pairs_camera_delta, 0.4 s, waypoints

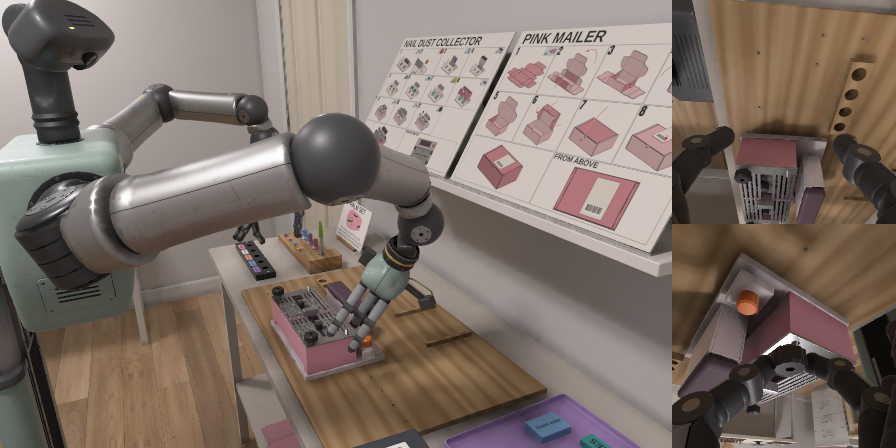R 49 172 988, -39 75 53, -45 35 -82, 18, tips 0 -15 144, 23 80 144, 0 21 146, -23 83 143. L -141 26 1304, 13 99 10, 93 -16 34, 74, tips 0 47 145, 23 -103 129, 0 -45 147, -23 -102 129. Base. Camera 614, -4 -95 -32

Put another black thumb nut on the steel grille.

R: position x=-26 y=+6 z=+3 rotation rx=-0.6 ry=-3.8 rz=-1.0 grip=-14 thumb thumb_x=+0 thumb_y=+6 thumb_z=-2 index index_x=+0 index_y=-2 index_z=+1 middle middle_x=+0 middle_y=-11 middle_z=-3 ring ring_x=+0 ring_y=-2 ring_z=+1 | L: position x=+1 y=+0 z=+0 grip=+1 thumb thumb_x=+0 thumb_y=+0 thumb_z=+0 index index_x=+0 index_y=+0 index_z=+0 middle middle_x=+0 middle_y=+0 middle_z=+0 ring ring_x=+0 ring_y=+0 ring_z=+0 | base forward=+0 left=+0 turn_left=+0.0
